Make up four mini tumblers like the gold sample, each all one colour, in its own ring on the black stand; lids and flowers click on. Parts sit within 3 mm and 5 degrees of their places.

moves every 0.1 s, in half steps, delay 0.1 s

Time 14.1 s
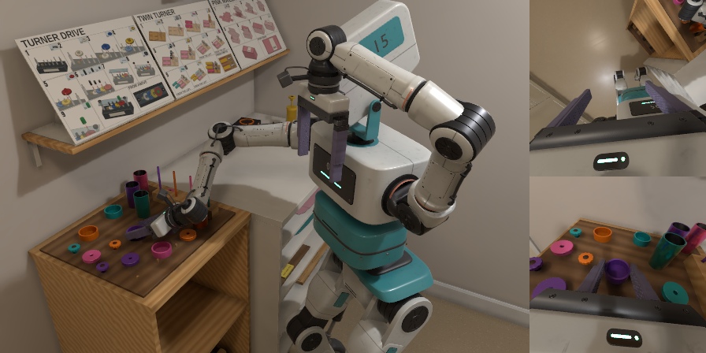C529 R394713546420550532537500593058e464652593 L528617472500600500458500591128e584579431

R500438500
R501426503
R501424515500498500500e505458527 Le500502500
R499430534500496500500
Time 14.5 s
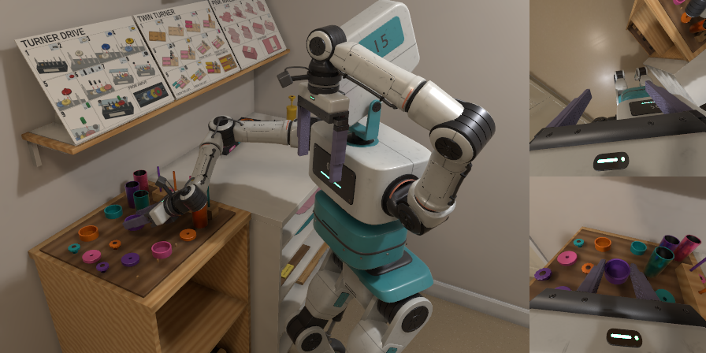C529 R394699546420550532537500593058e464644597 L528617472500600500458500591128e584579431

R502436556500494500500
R507442577500494500500
R513446589
R518452593501498503500
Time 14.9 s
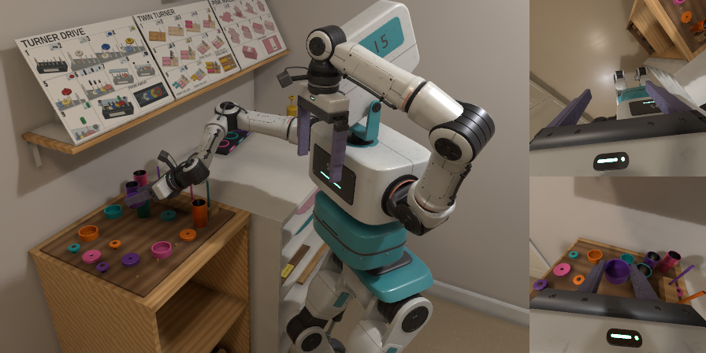C529 R395685560418550528532500595058e471639616 L528617473500600500458500591128e584579431

R522458595
R524460595502504501500
R528462595502508501500
R530462595501508503500
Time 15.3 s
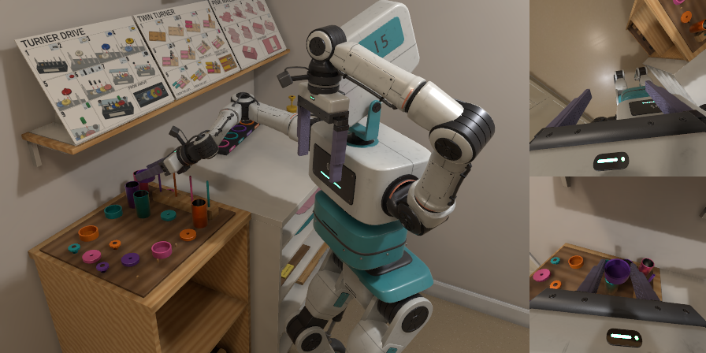C529 R400677579418549528532500595058e481639630 L528617473500600500458500591128e584579431

R533462599501510503500
R536464597500512500500
R538466596502514501500
R540470597501516503500
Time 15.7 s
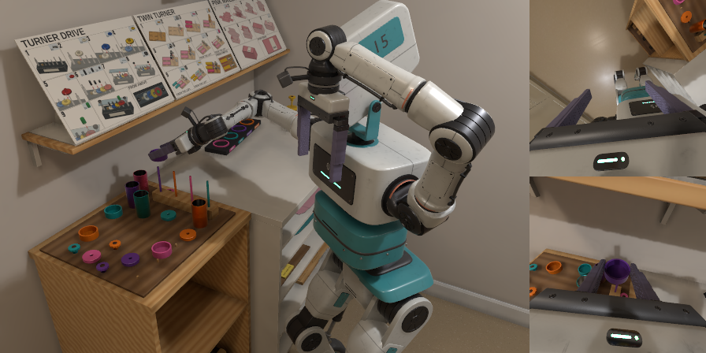C529 R408667603420548535540500592058e499643647 L528617473500600500458500591128e584579431

R541472599501516503500
R543474600502518501500
R544478598501518503500e562528522
R544482598501520503500e559534519
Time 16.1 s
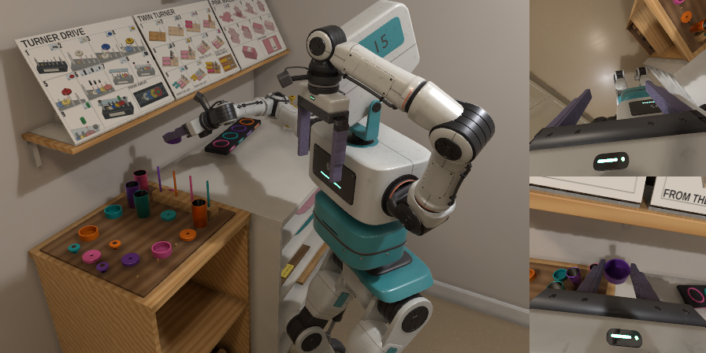C529 R417661625424547545551500586058e514649654 L528617473500600500458500591128e584579431

R548488599501520503500e562536516
R550492600502522501500
R550496600504522501500
R550504600503522503500
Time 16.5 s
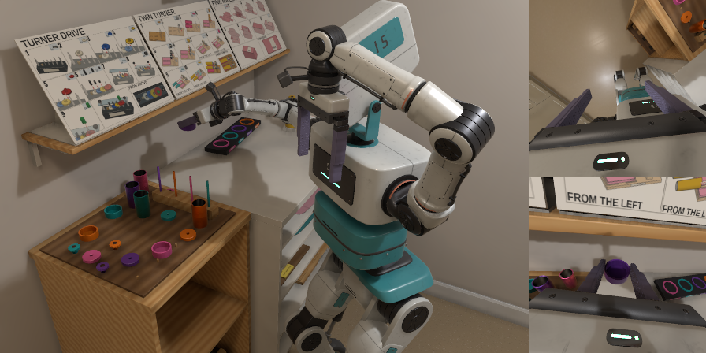C529 R428659647431545556563500577057e528655657 L528617473500600500458500591128e584579431

R550512598503522503500e561530500
R550516598503522503500
R547522595503520503500
R547528595504520501500e559518495
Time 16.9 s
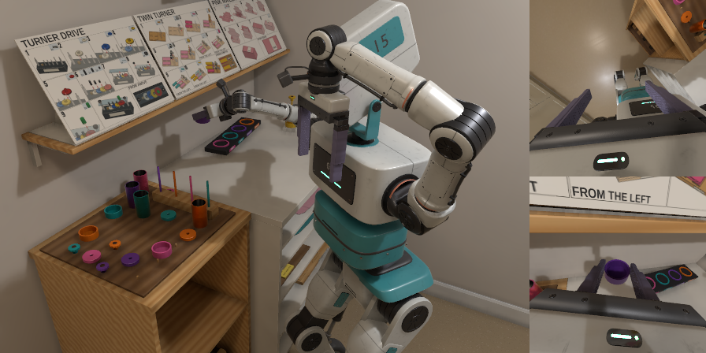C529 R439662669440542568575500566057e543661657 L528617473500600500458500591128e584579431

R548534593502520501500e556522492
R548538593502520501500e552518491
R547540591502518501500e544512490
R543542589502518501500e539514491
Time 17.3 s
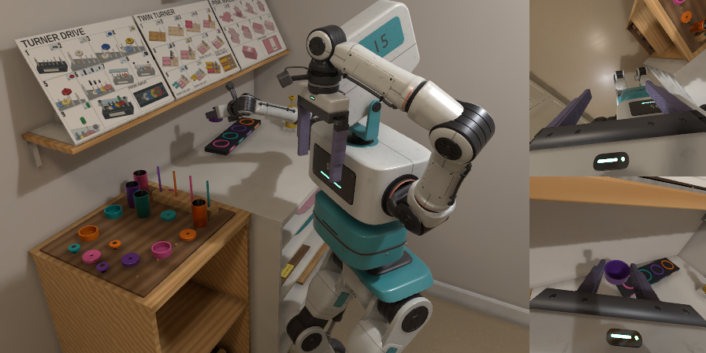C529 R449670690451541577584500554057e554665655 L528617473500600500458500591128e584579431

R540544590500518500500e531510492
R540546590500518500500e522508493
R540546590498516499500e517510493
R536546589498516499500e506510496
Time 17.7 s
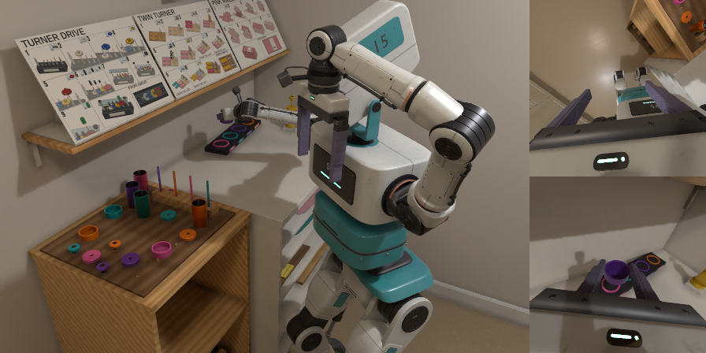C529 R458680711461541583591500542057e559667653 L528617473500600500458500591128e584579431

R532548590496516499500e496508499
R529548591496516499500e489504502
R528548590494514498500e479500505
R522548588494514498500e468500506
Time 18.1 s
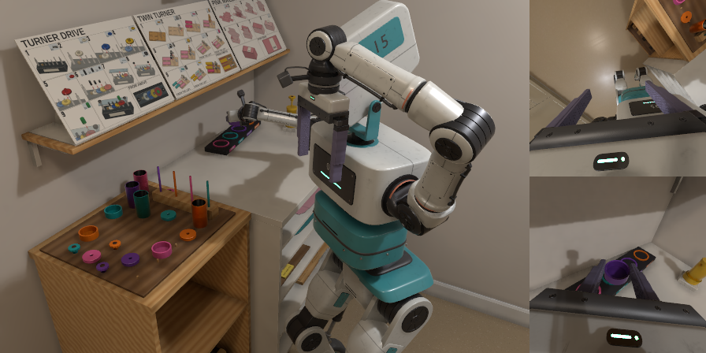C529 R466691731472544586595500531057e556668654 L528617472500600500458500591128e584579431

R516546582492512499500e461498508
R508544573492510499500e457496508
R502534554494508500500e459496507
R498524535496504499500e469498504
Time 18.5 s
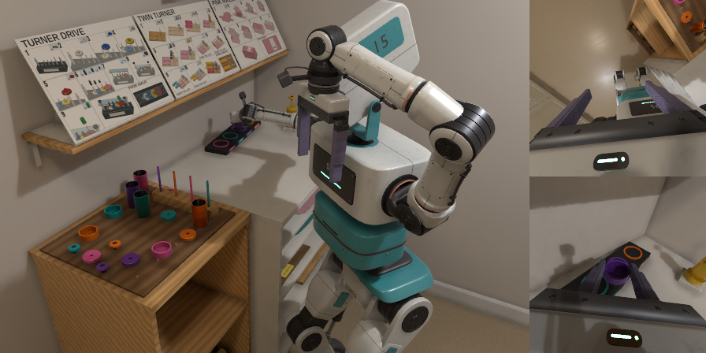C529 R469700747480548585597500523057e549667655 L528617473500600500458500591128e584579431

R496516518
R497510508
R497504503
hold
